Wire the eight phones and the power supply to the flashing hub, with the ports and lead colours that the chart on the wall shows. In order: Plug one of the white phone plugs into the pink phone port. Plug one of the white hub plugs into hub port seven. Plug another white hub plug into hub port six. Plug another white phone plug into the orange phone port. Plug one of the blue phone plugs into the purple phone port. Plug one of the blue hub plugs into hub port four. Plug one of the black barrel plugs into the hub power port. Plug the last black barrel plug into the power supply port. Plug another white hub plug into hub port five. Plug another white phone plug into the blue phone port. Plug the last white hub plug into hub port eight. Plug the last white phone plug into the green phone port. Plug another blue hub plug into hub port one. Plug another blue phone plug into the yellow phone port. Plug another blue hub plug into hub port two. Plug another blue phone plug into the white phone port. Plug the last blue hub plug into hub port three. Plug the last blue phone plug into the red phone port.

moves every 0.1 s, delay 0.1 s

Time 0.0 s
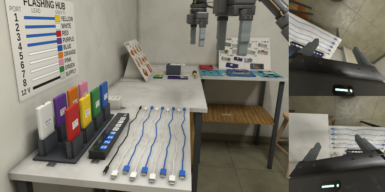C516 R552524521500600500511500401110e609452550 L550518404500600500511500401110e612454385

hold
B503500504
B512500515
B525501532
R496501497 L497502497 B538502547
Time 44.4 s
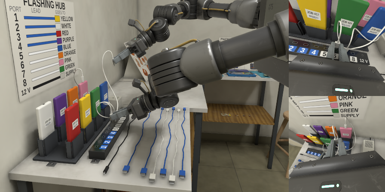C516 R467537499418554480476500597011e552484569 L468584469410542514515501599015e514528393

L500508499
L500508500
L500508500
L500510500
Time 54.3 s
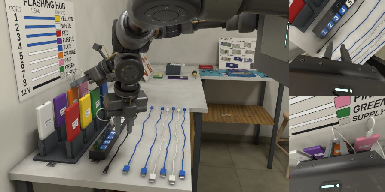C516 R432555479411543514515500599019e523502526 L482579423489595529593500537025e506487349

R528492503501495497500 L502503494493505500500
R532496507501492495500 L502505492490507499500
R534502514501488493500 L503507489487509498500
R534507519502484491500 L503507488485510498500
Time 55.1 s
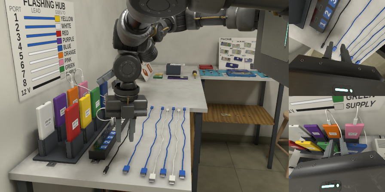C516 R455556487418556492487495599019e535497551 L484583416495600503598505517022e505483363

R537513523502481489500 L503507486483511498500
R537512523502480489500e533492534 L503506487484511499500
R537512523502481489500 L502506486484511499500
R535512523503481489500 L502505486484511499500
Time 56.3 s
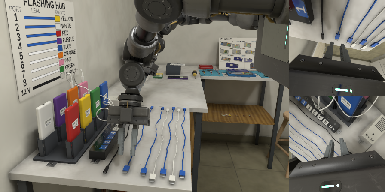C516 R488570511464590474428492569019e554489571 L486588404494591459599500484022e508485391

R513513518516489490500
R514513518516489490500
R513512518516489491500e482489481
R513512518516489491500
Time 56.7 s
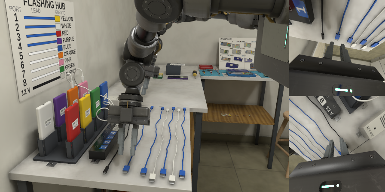C516 R493576518479597489418489556019e548485565 L486588405493591459599500484022e508485391

R513512519517488490500
R513512518516488490500
R513511518516489490500
R513511519516489491500
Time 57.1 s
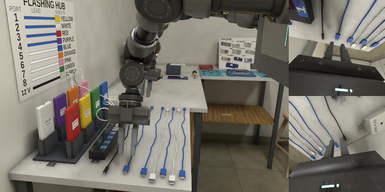C516 R498581525492599508409489539019e541483558 L486588405493591459599500484022e508485391

R513511519516489491500
R512511518516489491500
R511510516514490491500
R510508514513491492500
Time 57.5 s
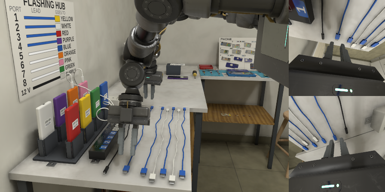C516 R503585533501596528403494524019e535484550 L486588405493591459599500484022e507485391

R507505511509494495500
R505503507506496497500
R503502504503498498500
hold
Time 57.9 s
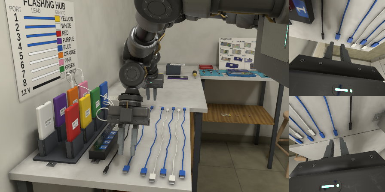C516 R506587537505591541401499514019e531486544 L486588405493591459599500484022e507485391

R500500500
hold
hold
R500503500 L500503500
R500507500 L500507500
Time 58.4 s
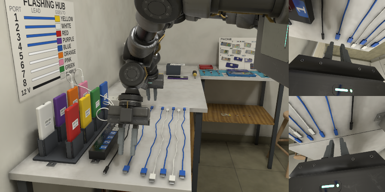C516 R506588538506591542401500514019e531486543 L486588405493591459599500484022e508485390

R500513500 L500514499
R499517500500501501500 L499518499
R499518500 L499519499499500500500
R500517499500501500500 L500517500
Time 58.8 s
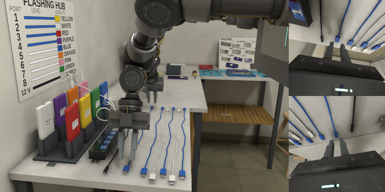C516 R506592538506591542401500514019e530489543 L486592404494591459599500484022e507489391

R500513500 L500512501
R501509500 L500508500
L500504500
hold
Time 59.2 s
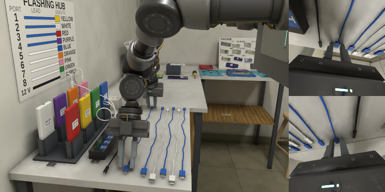C516 R506597538507591542401500515019e529493542 L485597404494590458599500484022e508493393

hold
R500500500500500500481 L500500500500500500478
hold
hold
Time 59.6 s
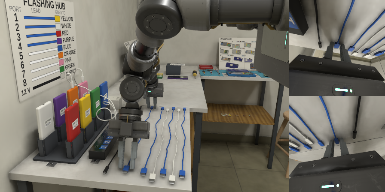C516 R506598538506591542401500515018e529494542 L485598405493590458599500484022e508494393

hold
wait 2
R500497500 L500497500
R500494499499500501500 L500494500501500500500
R499489497497501501500 L501488502504499500500
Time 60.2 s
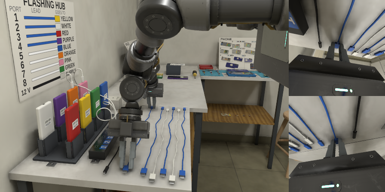C516 R506597538506591542401500515011e529494542 L485597405493590458599500484015e508493393

R499485495494502501500 L501485504507498499500
R498481492489503502500 L501481508511497499500
R498479489485504503500 L501480510515496498500
R495477486482505504500 L500480513518495499500e496478462
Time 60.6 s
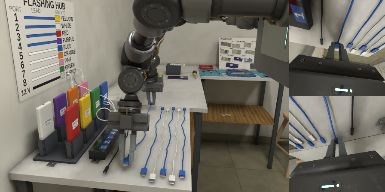C516 R505591535505594532402499517011e532489546 L486591406495594467599501487015e506488387

R494476483481506505500 L499483513519493499500e497483459
R491475481481508506500 L498486513519491501500e498490459
R489475481482510507500 L497489512519489502500
R487474481483511507500 L496491512519488503500
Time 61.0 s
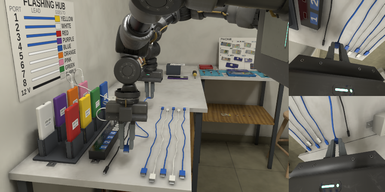C516 R502582529500600508404498527011e541484557 L485585412497600491600503497015e505482372

R487474481483511507500 L496492512518487503500
R487474480483511507500 L496491512518487503500
R487474480483511507500e520498519 L496491512518487503500
R486473481483512508500e519497516 L495491512518488503500
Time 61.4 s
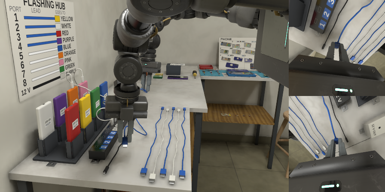C516 R497572521490599487409497541011e548482565 L484582416492599514599506515015e505483357

R485473480483512508500 L495491512518488503500
R485474479484512508500 L495490511518487503500
R483475477485513509500 L495489511518487504500
R482477474487514510500 L495491511517487504500
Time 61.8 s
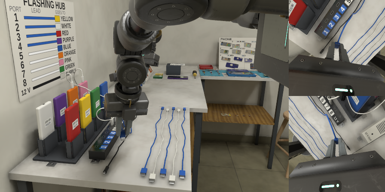C516 R492562514477592469417498556011e555482571 L482578421484592535594504533015e507487344

R480478471489514511500 L494492512516487505500
R478480468491515511500 L494494514515486506500
R476481467492516511500 L494495515513485507500
R476482467492517511500 L494498517511484508500
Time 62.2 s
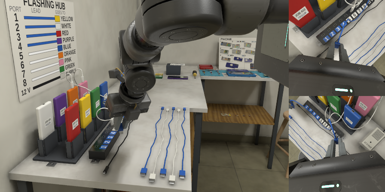C516 R484554502458583463430496571011e556484572 L479575426470582549587502550015e510493335

R476481467492517512500 L493500518510483509500
R477481467492517512500 L494501519509483510500
R477481467493517512500e477496478 L494500518508482510500
R477481467493517511500e473497473 L494501518508482511500
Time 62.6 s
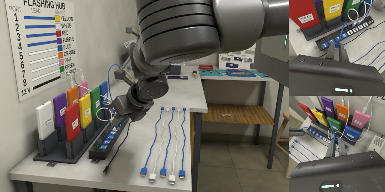C516 R475546490438571466449496586011e550485567 L477575432450571549573504568015e509501337

R478481468493517511500e473496470 L494501518508482511500
R480483471493515510500e473498469 L494501518508482510500
R483485475494513510500 L494500518509482510500
R487488482496510507500 L494500517508482510500
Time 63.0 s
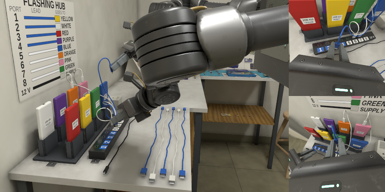C516 R466540478423559475468498595011e539484556 L474575439430558542554504584015e508510346

R492493489498507505500 L494502516507483510500
R496495494 L491504516506483509500
L487508515505483507500
L485510514503484504500
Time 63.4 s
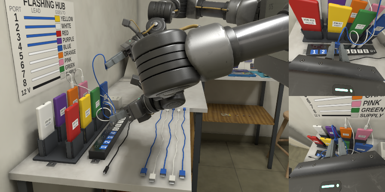C516 R463537473418553480476500597011e534483548 L471576445416546529533501594015e508518358

L485511512502487502500
L489509507501491501500
L492507505500494500500
R500500500 L496503502500497500500
